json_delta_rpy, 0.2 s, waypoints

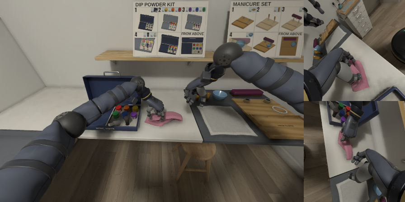R 510 -236 202, -11 -27 -96, 76 60 -26, 34, tips 15 23 124, 24 71 125, 6 71 125, -10 40 66, -22 39 60. L 568 -58 57, 1 3 -100, 31 95 3, 28, tips 15 -17 124, 15 -76 125, 6 -43 74, -10 -40 66, -21 -39 59. Base. Head -4 36. Camera 138 -7 497, 80 -6 -59, -7 -100 0

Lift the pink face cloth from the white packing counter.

{"right": {"position": {"x": -0.2, "y": 0.5, "z": 0.2}, "thumb": {"thumb_x": 0.2, "thumb_y": 0.0, "thumb_z": 0.0}, "index": {"index_x": 0.0, "index_y": -0.2, "index_z": -0.1}, "middle": {"middle_x": 0.0, "middle_y": -0.3, "middle_z": 0.0}, "ring": {"ring_x": 0.0, "ring_y": 0.1, "ring_z": 0.1}, "little": {"little_x": 0.2, "little_y": 0.0, "little_z": 0.0}}, "left": {"position": {"x": 0.5, "y": 0.1, "z": -0.9}, "rotation": {"roll": 0.0, "pitch": -0.2, "yaw": 0.2}, "grip": 0.21, "thumb": {"thumb_x": 0.5, "thumb_y": -4.4, "thumb_z": -0.5}, "index": {"index_x": 0.5, "index_y": 5.3, "index_z": -0.5}, "middle": {"middle_x": 0.0, "middle_y": 0.0, "middle_z": -0.9}, "ring": {"ring_x": 0.0, "ring_y": 0.0, "ring_z": -1.1}, "little": {"little_x": 0.3, "little_y": 0.0, "little_z": 0.1}}}
